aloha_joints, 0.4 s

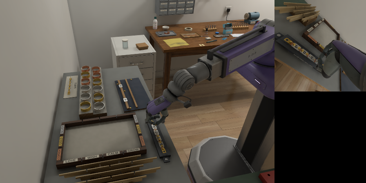R joints -19 79 37 -13 -44 21, 641 191 37, 1 0 -100, 100 8 1, 0, tips 17 38 104, 19 54 103, 7 34 78, -8 30 71, -17 31 64. Torso joints 683. Base. Camera 808 822 652, -12 -82 -56, -99 15 -1
[-0.335, 1.383, 0.037, -0.228, -0.761, 0.369, 0.00, 0.017, 0.038, 0.104, 0.019, 0.054, 0.103, 0.007, 0.034, 0.078, -0.008, 0.030, 0.071, -0.017, 0.031, 0.064, 0.683, 0.000, 0.000, 0.000]

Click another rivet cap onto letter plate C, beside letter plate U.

[-0.394, 1.362, 0.048, -0.289, -0.758, 0.481, 0.00, 0.017, 0.040, 0.103, 0.020, 0.052, 0.102, 0.007, 0.034, 0.079, -0.008, 0.030, 0.070, -0.017, 0.031, 0.065, 0.683, 0.000, 0.000, 0.000]
